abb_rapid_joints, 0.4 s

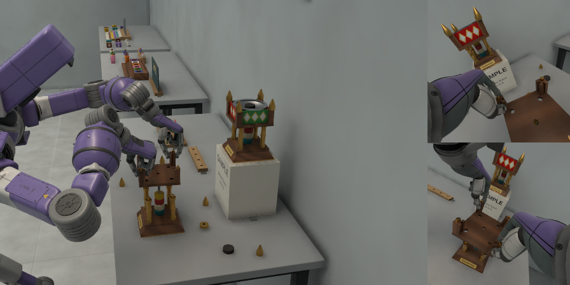R joints 110 47 -55 128 65 -97 74, 484 -106 217, 0 18 -98, 100 0 0, 5, tips 16 32 124, 16 58 125, 6 45 64, -10 43 56. L joints 126 27 -78 98 63 -83 74, 590 1 218, 0 -17 -98, -100 -1 0, 4, tips 18 -34 124, 20 -60 125, 7 -46 63, -10 -43 55. Torso joints 348. Base. Camera 390 -1307 833, 23 89 -40, 97 -24 2
T_ROB_R: MoveAbsJ [110.0,47.0,-55.4,127.8,64.8,-96.8,73.5], vmax, fine, tool0;
T_ROB_R: g_MoveTo 4.9;
T_ROB_R: Set_thumb [15.9,31.8,124.0];
T_ROB_R: Set_index [15.8,58.4,125.3];
T_ROB_R: Set_middle [6.4,45.0,63.5];
T_ROB_R: Set_ring [-10.2,42.8,55.6];
T_ROB_L: MoveAbsJ [126.0,26.6,-77.6,97.7,63.0,-82.9,73.8], vmax, fine, tool0;
T_ROB_L: g_MoveTo 4.3;
T_ROB_L: Set_thumb [18.1,-33.6,123.9];
T_ROB_L: Set_index [19.8,-60.3,125.4];
T_ROB_L: Set_middle [6.7,-45.6,62.6];
T_ROB_L: Set_ring [-10.0,-42.8,55.3];
Set_torso [347.9];
Set_base [0.0,0.0,0.0];

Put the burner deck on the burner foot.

T_ROB_R: MoveAbsJ [109.8,47.5,-54.9,128.5,64.8,-96.8,73.4], vmax, fine, tool0;
T_ROB_R: g_MoveTo 0.0;
T_ROB_R: Set_thumb [17.3,52.2,116.4];
T_ROB_R: Set_index [19.7,38.2,117.2];
T_ROB_R: Set_middle [6.3,44.9,63.3];
T_ROB_R: Set_ring [-10.1,42.8,55.5];
T_ROB_L: MoveAbsJ [126.0,26.4,-77.4,98.0,62.7,-83.2,74.1], vmax, fine, tool0;
T_ROB_L: g_MoveTo 0.0;
T_ROB_L: Set_thumb [19.7,-52.8,116.8];
T_ROB_L: Set_index [19.8,-39.6,116.4];
T_ROB_L: Set_middle [6.7,-45.6,62.5];
T_ROB_L: Set_ring [-9.9,-42.8,55.2];
Set_torso [340.2];
Set_base [-0.3,0.7,0.0];
